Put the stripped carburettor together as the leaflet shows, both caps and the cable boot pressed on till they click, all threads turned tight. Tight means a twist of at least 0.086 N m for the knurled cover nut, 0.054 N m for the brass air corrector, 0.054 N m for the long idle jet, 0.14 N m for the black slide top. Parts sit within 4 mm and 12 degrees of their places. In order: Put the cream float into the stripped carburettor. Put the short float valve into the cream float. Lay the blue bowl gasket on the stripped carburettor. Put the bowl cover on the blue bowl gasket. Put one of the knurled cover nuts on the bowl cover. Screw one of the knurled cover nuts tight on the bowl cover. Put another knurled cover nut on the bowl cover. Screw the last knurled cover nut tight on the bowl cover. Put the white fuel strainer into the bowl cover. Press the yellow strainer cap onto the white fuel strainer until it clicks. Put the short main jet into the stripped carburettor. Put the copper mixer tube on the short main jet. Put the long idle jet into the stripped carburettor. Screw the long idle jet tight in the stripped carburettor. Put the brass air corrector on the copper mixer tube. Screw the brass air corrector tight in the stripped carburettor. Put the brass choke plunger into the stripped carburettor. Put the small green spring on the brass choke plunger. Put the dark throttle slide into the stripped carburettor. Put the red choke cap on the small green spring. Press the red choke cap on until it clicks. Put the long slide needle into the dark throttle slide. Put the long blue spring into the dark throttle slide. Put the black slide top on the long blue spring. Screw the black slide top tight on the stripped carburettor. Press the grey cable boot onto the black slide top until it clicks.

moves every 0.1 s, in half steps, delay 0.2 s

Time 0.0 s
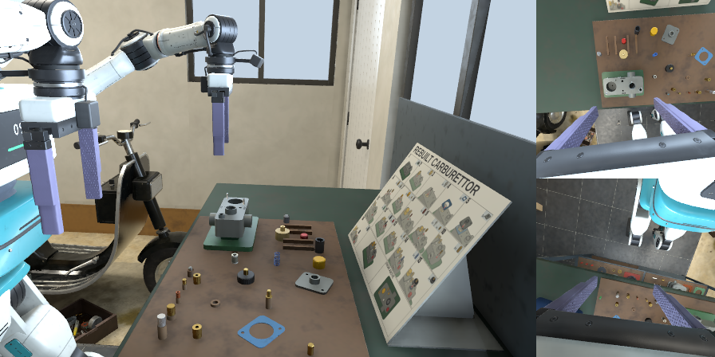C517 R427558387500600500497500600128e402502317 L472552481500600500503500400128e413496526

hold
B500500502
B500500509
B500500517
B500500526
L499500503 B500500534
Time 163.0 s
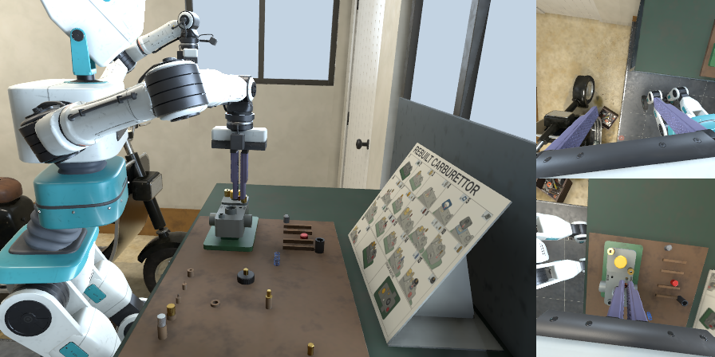C517 R483586483500600499600500492007e464513410 L429537612500600500522500402128e363504624

hold
hold
hold
R499510498
R500518500
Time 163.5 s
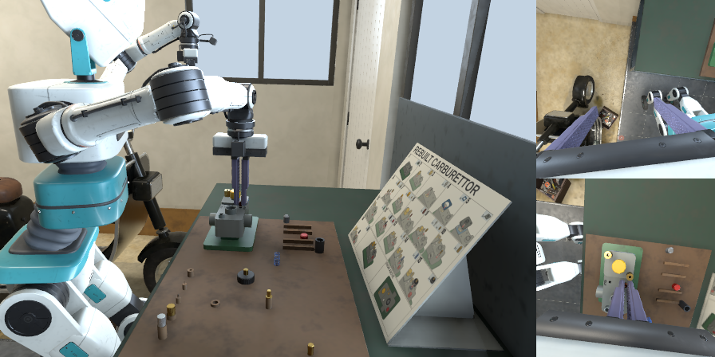C517 R483588483500600500600500493007e464515410 L429537612500600500522500402128e363504624

R500514500
hold
hold
hold
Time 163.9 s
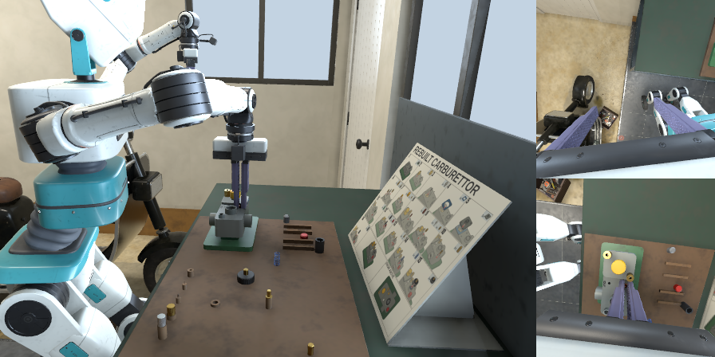C517 R483591483500600500600500493007e464516410 L429537612500600500522500402128e363504624

R500498500500500500506
hold
R500500500
hold
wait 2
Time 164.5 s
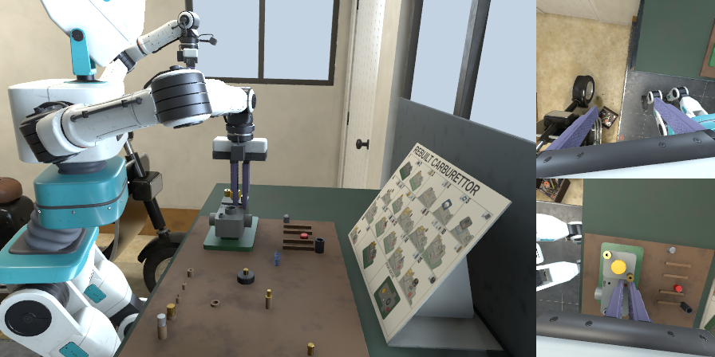C517 R483591483500600500600500493013e464516410 L429537612500600500522500402128e363504624

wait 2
R500488500
R500476500
R500470500e494480502
R500468494500498500510
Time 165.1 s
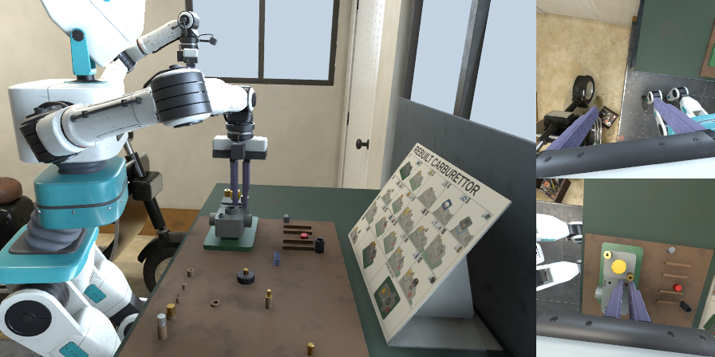C517 R483588483500600500600500493013e464515410 L429537612500600500522500402128e363504624

R493470471500486500500
R485474444500472500500
R481486424500466500500
R480500416498464501500
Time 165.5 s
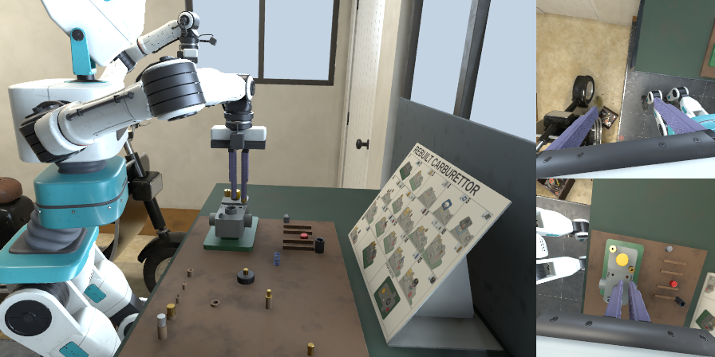C517 R481582476501600500600499504023e460512403 L429537612500600500522500402128e363504624

R478508412498464501500
R478510412498464501500
R478512412498464501500
R477514413499464503500
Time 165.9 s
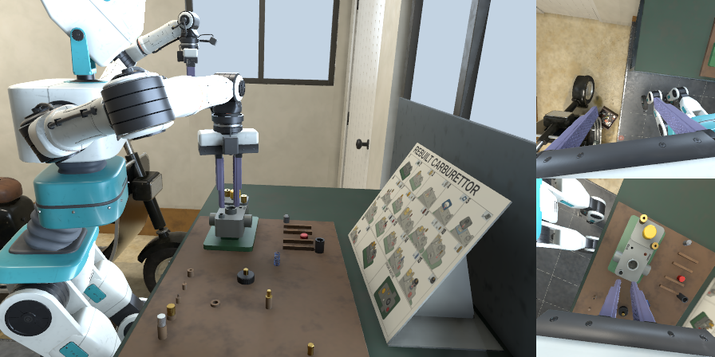C517 R477583457501600500595499531023e450518386 L429537612500600500522500402128e363504624

R478514412499464503500
R479514414498464501500
R479516414498462501500
R477518413498462501500
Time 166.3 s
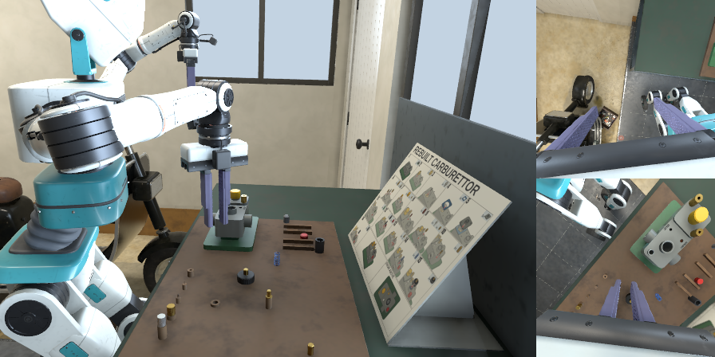C517 R472586437500600501583499556023e435527371 L429537612500600500522500402128e363504624

R477518414498464501500
R479518414498464501500
R479518414498464501500
R477518414498462501500e421542484
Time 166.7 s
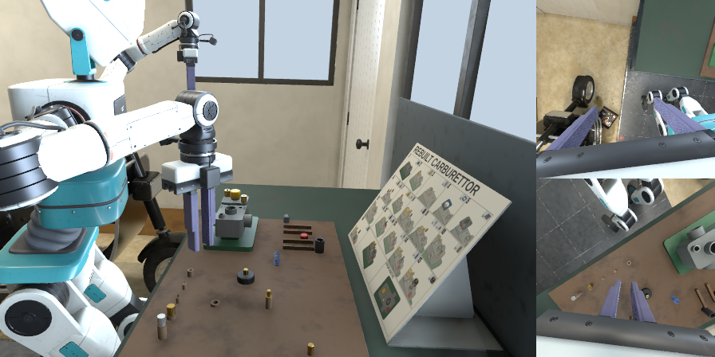C517 R467590418500600501563500577023e417536362 L429537612500600500522500402128e363504624

R479518414497462499500e425544489
R480518416497464499500
R480520416498464501500
R480520420498466501500e442514501
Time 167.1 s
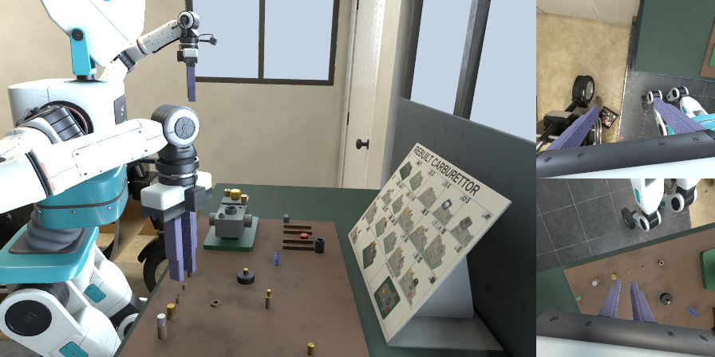C517 R462594398500600501539499592023e400545360 L429537612500600500522500402128e363504624

R483514436498472501500e451498500
R489510455498480501500e468488500
R496506478
hold
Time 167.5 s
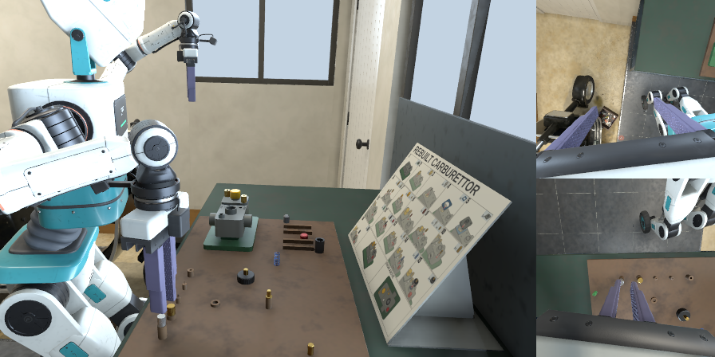C517 R458597384500600501518499598023e389546360 L429537612500600500522500402128e363504624

hold
hold
hold
R500510500
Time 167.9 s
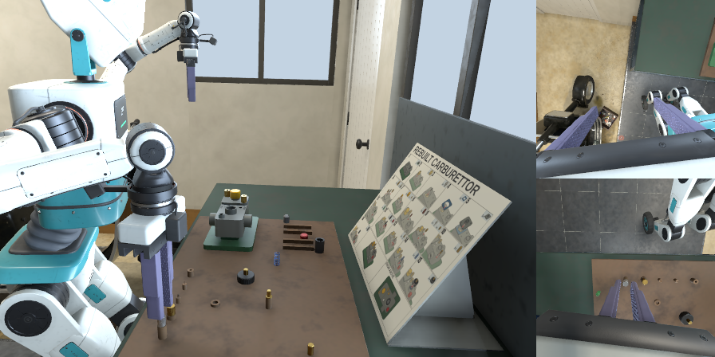C517 R458597383500600500518500598023e388546360 L429537612500600500522500402128e363504624

R500520500
R500520500
R500516500
R500510500
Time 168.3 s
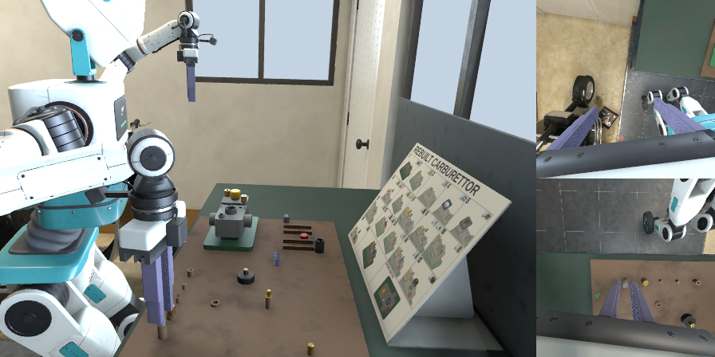C517 R458601383500600500518500598023e388546360 L429537612500600500522500402128e363504624

hold
hold
R500500500500500500495
hold
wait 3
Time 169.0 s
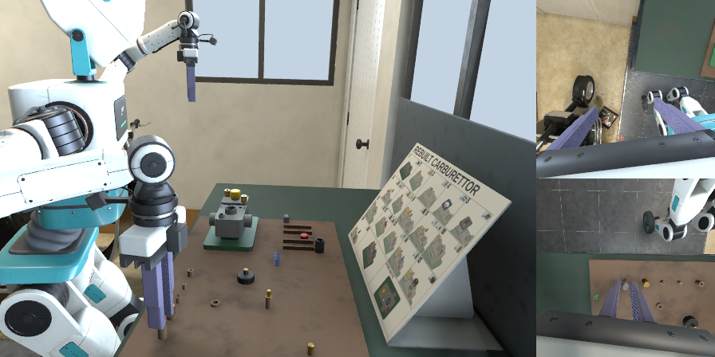C517 R458602383500600500518500598023e388545360 L429537612500600500522500402128e363504624

R500500500500500500495
hold
R500500500500500500496
hold
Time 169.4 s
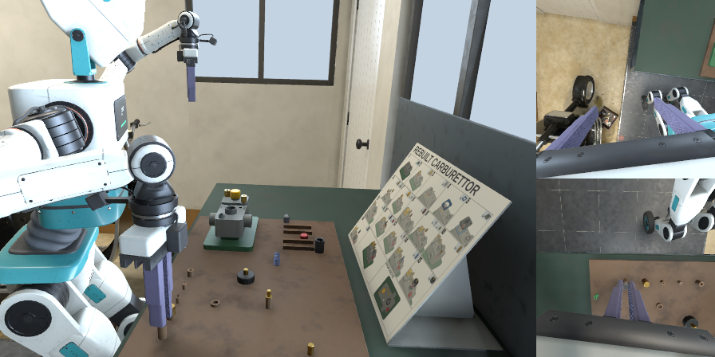C517 R458602383500600500518500598013e388545360 L429537612500600500522500402128e363504624

R500500500500500500496
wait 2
R500490500
R500478500
R500470500
R501466504500498500500
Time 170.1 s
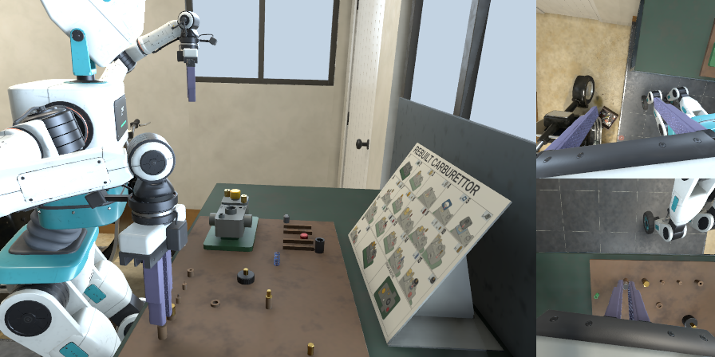C517 R458600383500600500518500598012e388545360 L429537612500600500522500402128e363504624

R505458530500492500500
R510450558500484500500
R512452579500480500500
R513460594501480502500
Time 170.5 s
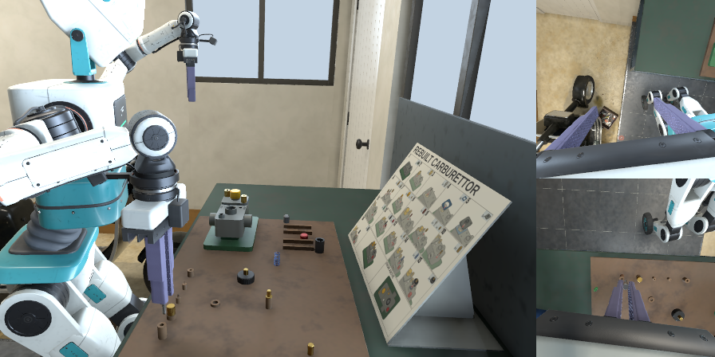C517 R459590390500600500511500599012e394544359 L429537612500600500522500402128e363504624

R515468599501480502500
R515472599502480499500
R515474599502480499500
R516476601503478501500
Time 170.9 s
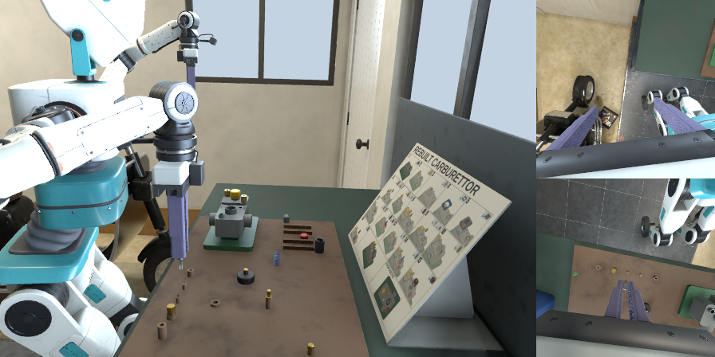C517 R462582411500600499496501600012e412537361 L429537612500600500522500402128e363504624

R516480601503478501500e591458540
R516482601502480499500
R516482601502480499500
R517486603502480499500
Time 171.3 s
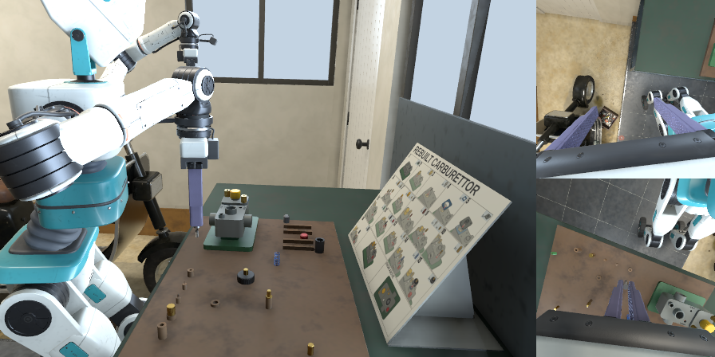C517 R466577434500600499480501598012e433529370 L429537612500600500522500402128e363504624

R517490603502480499500
R517492603502478499500e570466576
R517496603502478499500e564470580
R516502601502480499500e557478585
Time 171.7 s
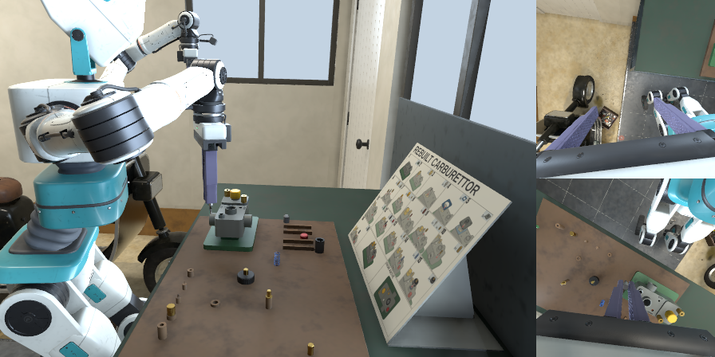C517 R469575457500600499464501593012e451521386 L429537612500600500522500402128e363504624

R517514599502480499500
R516524590502480499500
R511532560502486499500
R506532532502490499500
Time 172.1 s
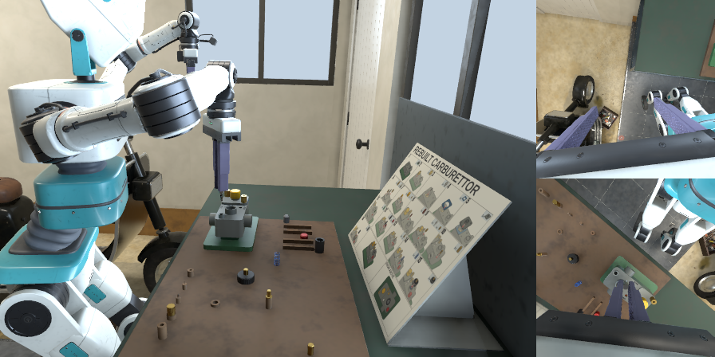C517 R473578479499600499450501586012e463518405 L429537612500600500522500402128e363504624

R504520511
hold
hold
R499500498
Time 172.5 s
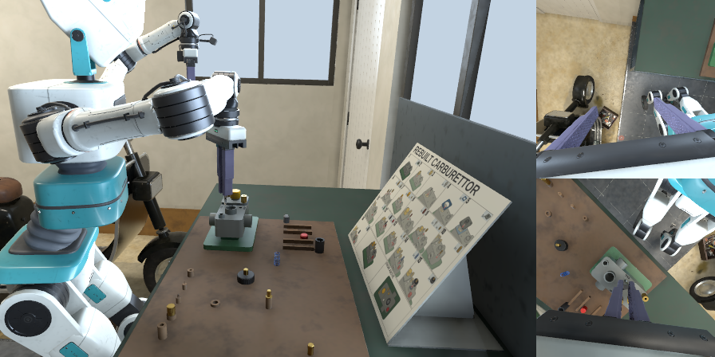C517 R474582483500600500446500584012e465520409 L429537612500600500522500402128e363504624

R500502500500500500490
R500514500
R500524500
R500528500
R500526500
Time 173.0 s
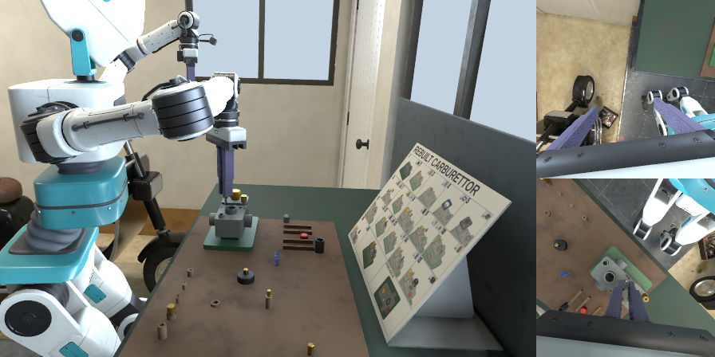C517 R473584483500600500446500584012e465522409 L429537612500600500522500402128e363504624

R500516500
hold
hold
R500504500500546500500e497490499
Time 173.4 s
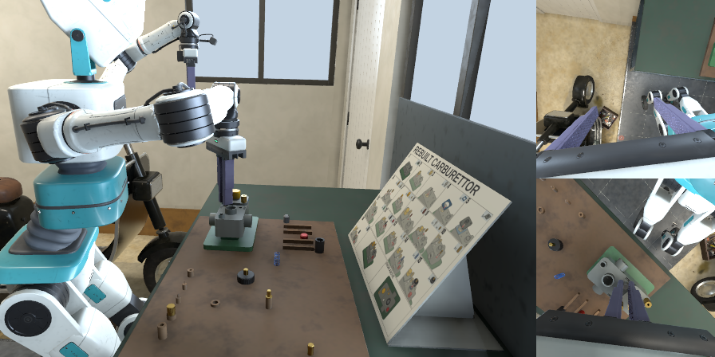C517 R474588483500600500446500584012e466523408 L429537612500600500522500402128e363504624

R500504500500592500500
R500502500500608500500
R500502500500610500500
R500502500500608500500e497488499
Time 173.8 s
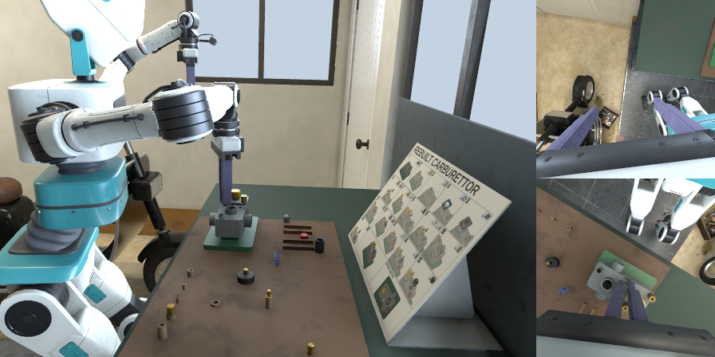C517 R474588483500600500488500599012e465521408 L429537612500600500522500402128e363504624

R500502500500608500500
R500502500500610500500e496484501
R500502500500610500500
R500502500500608500500
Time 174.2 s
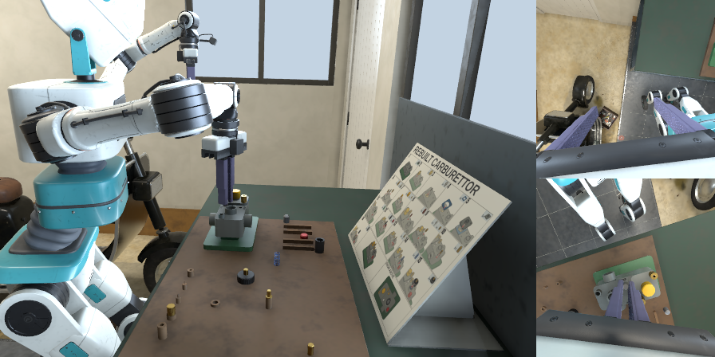C517 R474588483500600500565500576012e464518408 L429537612500600500522500402128e363504624

R500502500500608500500e496486501
R500502500500608500500
R500502500500608500500
R500502500500608500500e494480502
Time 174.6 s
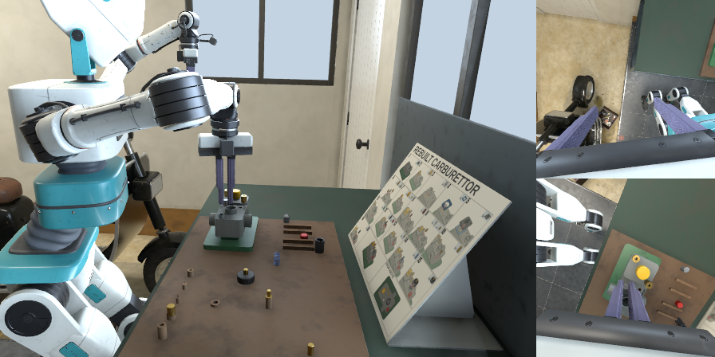C517 R474588483500600500600500502012e464515409 L429537612500600500522500402128e363504624

R500502500500608500500
R500502500500608500500
R500502500500608500500
R500502500500608500500
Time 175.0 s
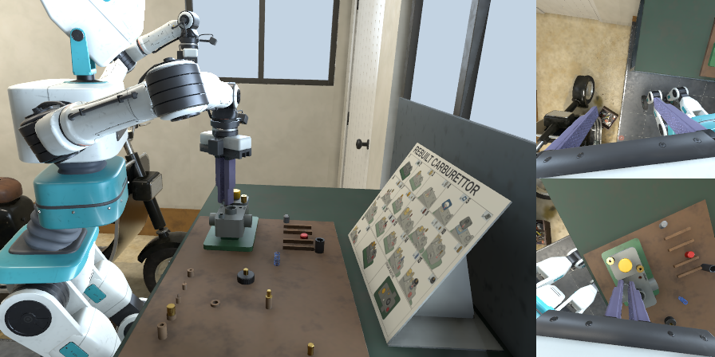C517 R474588483500600500568500427012e463512409 L429537612500600500522500402128e363504624

R500502500500608500500e493478505
R500502500500608500500
R500502500500608500500
R500502500500608500500
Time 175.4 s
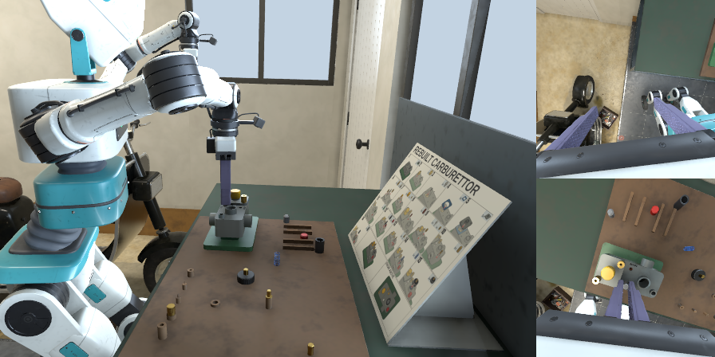C517 R474588483500600500492500400012e461508410 L429537612500600500522500402128e363504624

R500502500500608500500e492478507
R500502500500608500500
R500502500500600500500
R500502500500562500500
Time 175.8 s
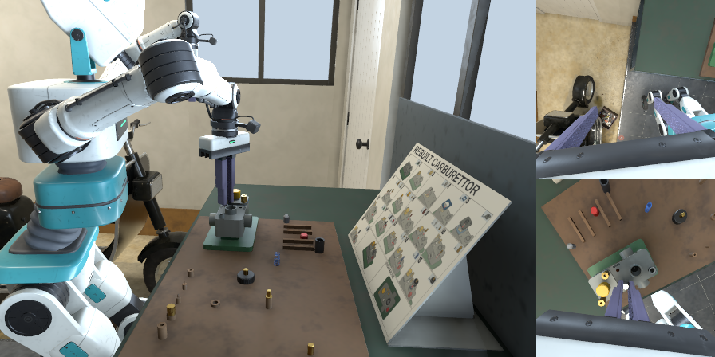C517 R474588483500600500421500439012e460503411 L429537612500600500522500402128e363504624

R500502500500522500500
hold
hold
R500502500500498500510
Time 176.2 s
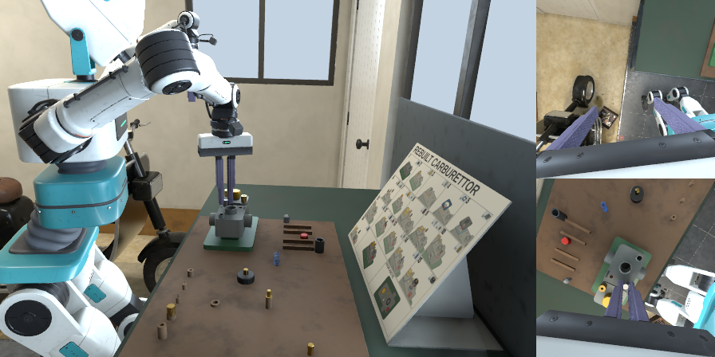C517 R474588483500600500403500474012e459502412 L429537612500600500522500402128e363504624

R500502500500498500506
hold
hold
hold
R500498500
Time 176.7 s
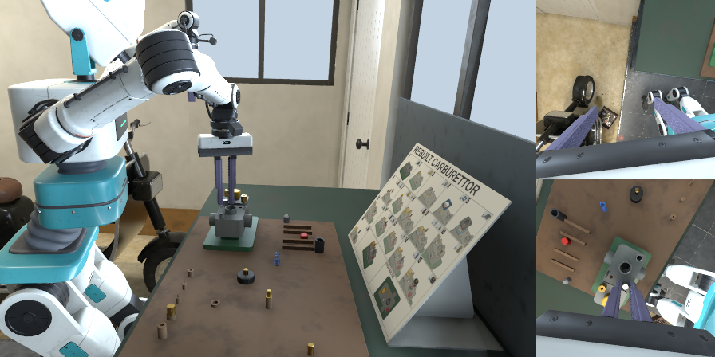C517 R474589483500600500404500473018e459502412 L429537612500600500522500402128e363504624

R500498500500492500500
R500498500500456500500
R500500500500416500500e504514494
R500500500500398500500
R500500500500396500500
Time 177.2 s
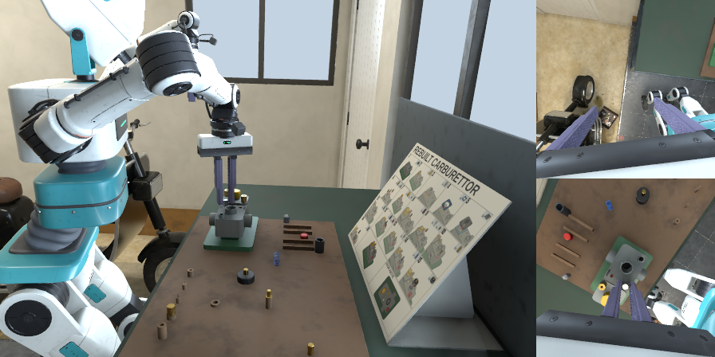C517 R473588483500600500413500451018e460504411 L429537612500600500522500402128e363504624

R501500502500396500500
R500500500500394500500e507516495
R502500499500394500500
R500500500500396500500
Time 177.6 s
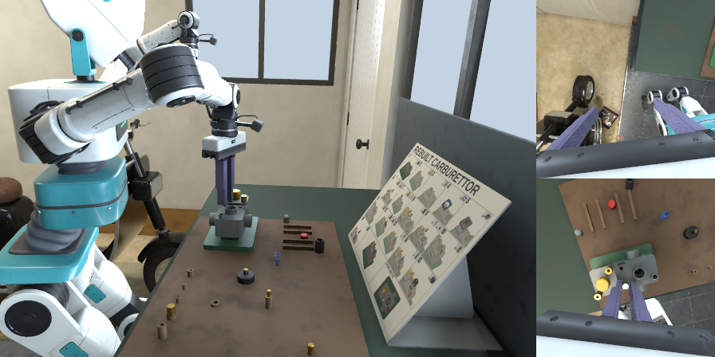C517 R473588483500600500475500403018e461508410 L429537612500600500522500402128e363504624

R500500500500396500500
R500500500500396500500e503512497
R500502500500396500500
R500500500500396500500
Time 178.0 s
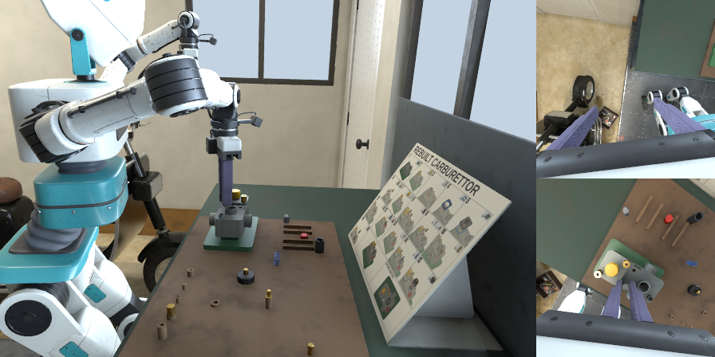C517 R474588483500600500553500415018e463512409 L429537612500600500522500402128e363504624

R500500500500396500500
R500500500500396500500e503512497
R500500500500396500500
R500500500500394500500
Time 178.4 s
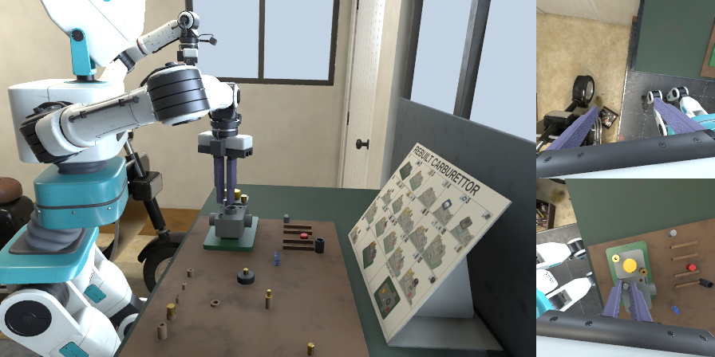C517 R474588483500600500598500479018e464515409 L429537612500600500522500402128e363504624

R500502500500394500500e503512497
R500500500500396500500
R500500500500396500500
R500500500500396500500
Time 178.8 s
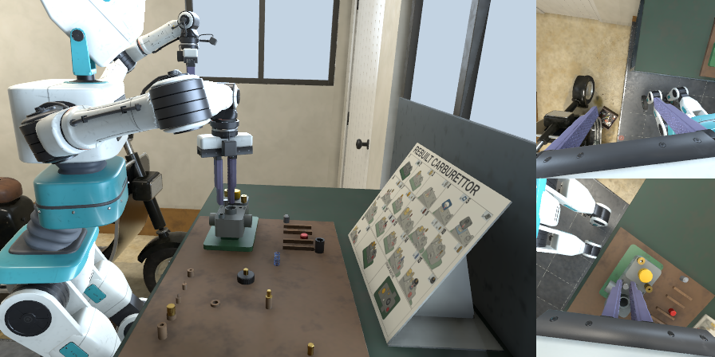C517 R474588483500600500582500557018e464518408 L429537612500600500522500402128e363504624

R500500500500396500500e502508499
R500500500498396501500
R500500500498396501500
R500500500500396500500
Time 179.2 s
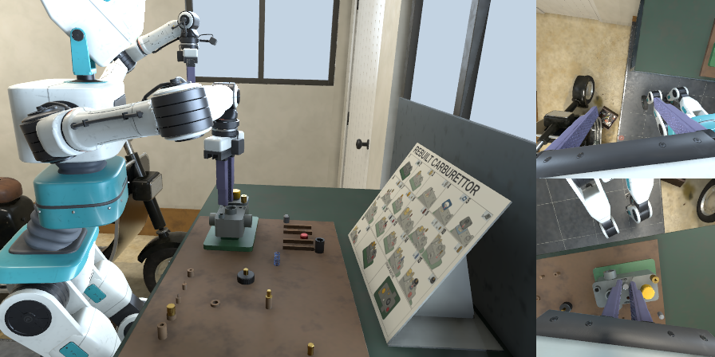C517 R474588483500600500516500599018e465521408 L429537612500600500522500402128e363504624

R500500500500396500500e501508497
R500500500500394500500
R500500500500394500500
R500502500500404500500e502508499
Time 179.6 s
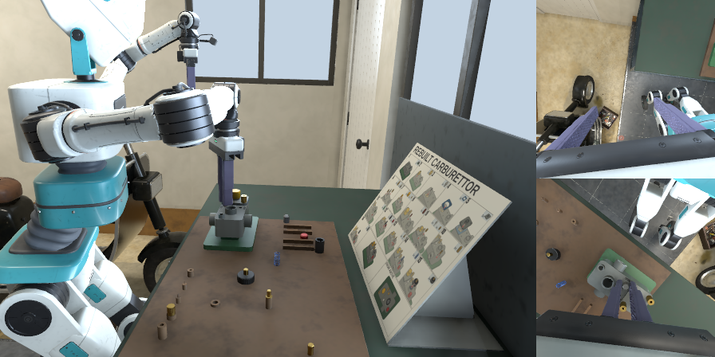C517 R474588483500600500440500580018e466524408 L429537612500600500522500402128e363504624

R500500500499440498500
hold
R500500500500498500500
R500500500500500500482
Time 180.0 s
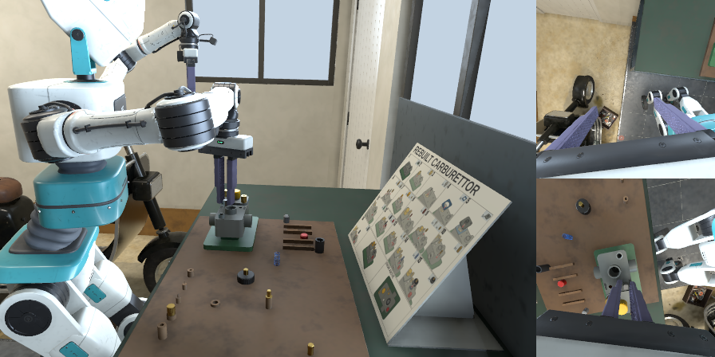C517 R474588483500600500406500534018e466525408 L429537612500600500522500402128e363504624

hold
hold
hold
hold
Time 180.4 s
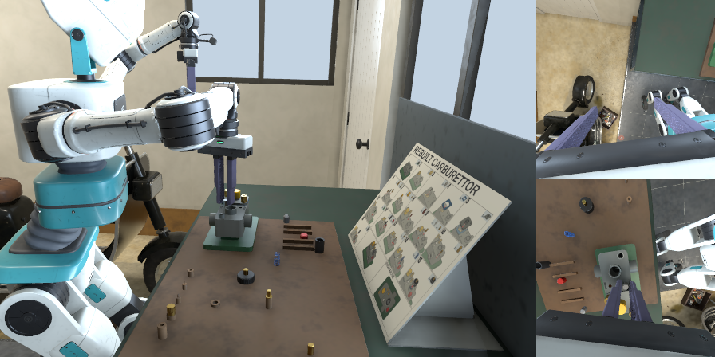C517 R473588483500600500406500534012e466525408 L429537612500600500522500402128e363504624

hold
R500500500500546500500
R500500500500590500500
R500500500500604500500e497488497
R500500500500604500500
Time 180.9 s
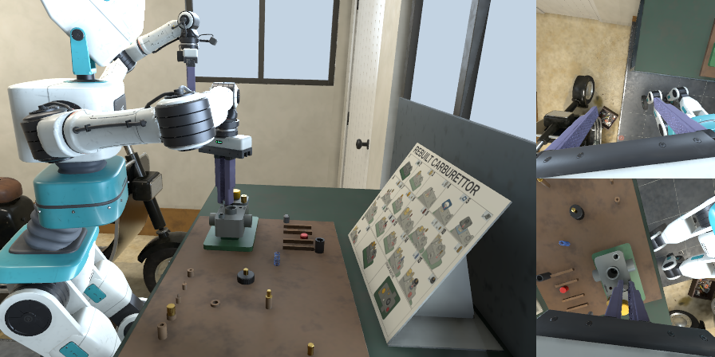C517 R473588483500600500423500564012e466524408 L429537612500600500522500402128e363504624

R500500500500604500500
R502500499502604499500e496488495
R502500499502604499500
R502500499500606500500
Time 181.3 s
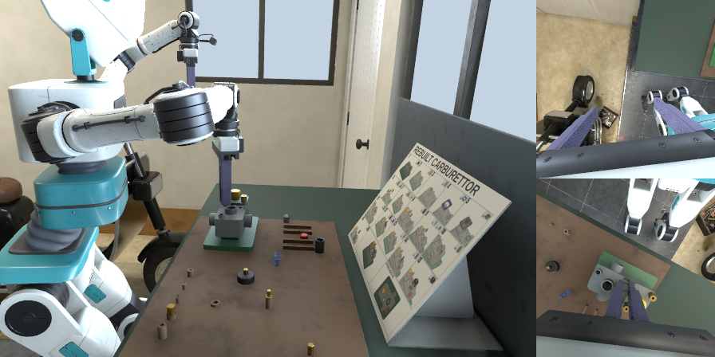C517 R473588483500600500493500600012e465522408 L429537612500600500522500402128e363504624

R502500499500606500500e496484501
R502500499500604500500
R502500499500604500500
R501500497500604500500
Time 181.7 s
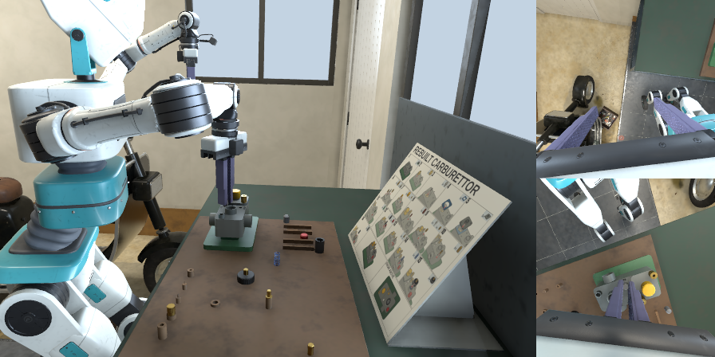C517 R473588483500600500567500574012e465519408 L429537612500600500522500402128e363504624

R501500497500604500500e495484498
R501500497500606500500
R499500498500606500500
R499500498498604501500e495480504
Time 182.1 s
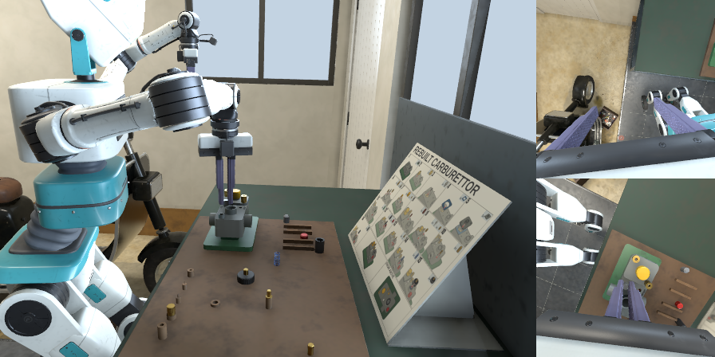C517 R474588483500600500600500502012e464516408 L429537612500600500522500402128e363504624

R499500498498604501500
R499500498500604500500
R499500498500604500500
R499500498500606500500
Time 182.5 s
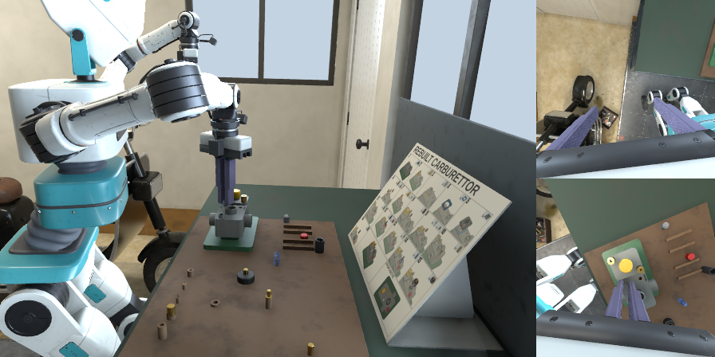C517 R474588483500600500571500430012e463513409 L429537612500600500522500402128e363504624

R499500498500606500500e493480505
R499500498501604502500
R497500499501604502500
R498500501498604501500
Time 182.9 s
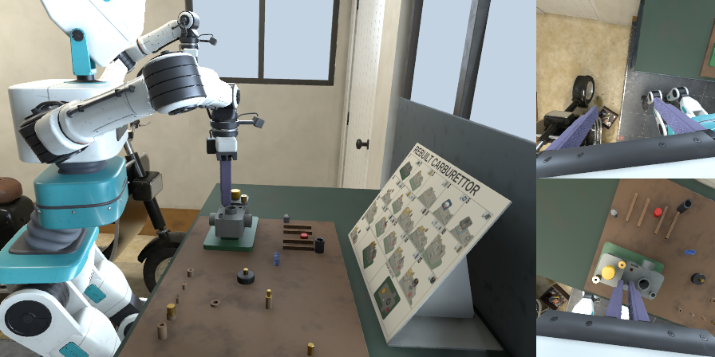C517 R474589483500600501498501400012e461509409 L429537612500600500522500402128e363504624

R498500501498604501500e493476509
R498500501500604500500
R498498501500604500500
R498498501501598502510
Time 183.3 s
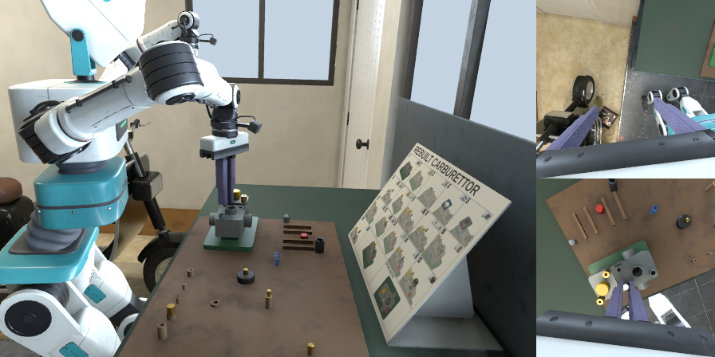C517 R474589483500600500426500432012e460505411 L429537612500600500522500402128e363504624

R498498501501560502506
R500498500500520500500
hold
R500500500
